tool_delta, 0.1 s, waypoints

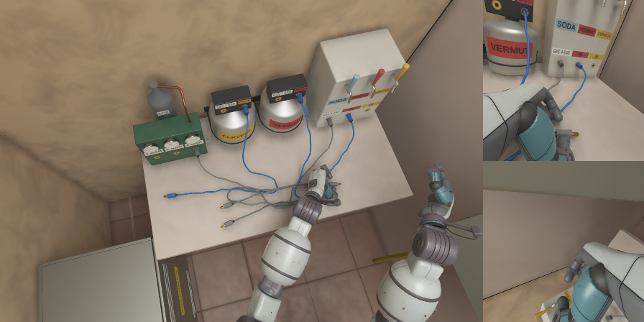R 574 885 338, -10 -25 96, 63 73 25, 17, tips 24 32 133, 25 85 136, 9 54 93. L 362 1224 385, 66 74 13, 19 0 -98, 17, tips 24 -32 133, 26 -85 135, 8 -54 93. Base. Camera 1243, 0 93 37, 100 0 0

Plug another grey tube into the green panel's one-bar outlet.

R501500499500500500501t500500500i500500500m500500499 L490500518488501514499t500500500i500500500m500500501 B500500500
